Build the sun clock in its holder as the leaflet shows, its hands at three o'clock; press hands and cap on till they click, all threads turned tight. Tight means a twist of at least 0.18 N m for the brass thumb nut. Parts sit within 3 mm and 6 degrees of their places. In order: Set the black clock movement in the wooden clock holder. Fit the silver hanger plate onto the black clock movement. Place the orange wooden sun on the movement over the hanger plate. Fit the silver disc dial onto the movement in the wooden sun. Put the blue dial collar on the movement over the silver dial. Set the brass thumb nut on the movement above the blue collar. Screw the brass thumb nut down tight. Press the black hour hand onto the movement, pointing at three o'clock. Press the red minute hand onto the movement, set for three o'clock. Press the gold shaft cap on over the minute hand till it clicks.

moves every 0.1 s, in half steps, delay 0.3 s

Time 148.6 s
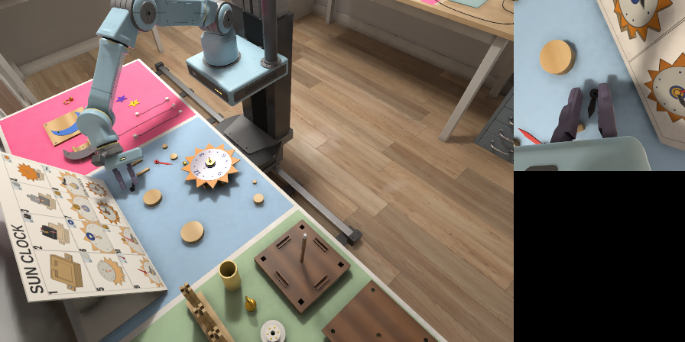C552 R395677377530571436409500458023e409594469

hold
hold
R500500500500502500477
hold
hold
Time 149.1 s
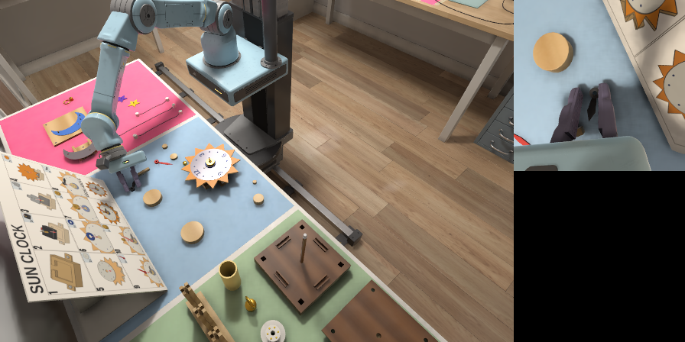C552 R395680378530571436409500458023e409595469

hold
hold
hold
hold
R500490500
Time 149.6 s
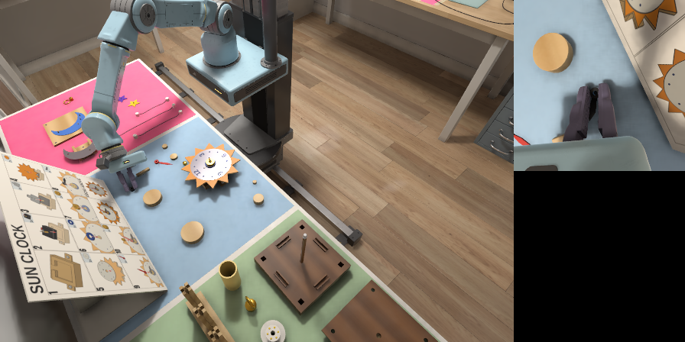C552 R395680378529571436409500458012e409595469

R500478500
R500468500
R500468500
R500476500
hold
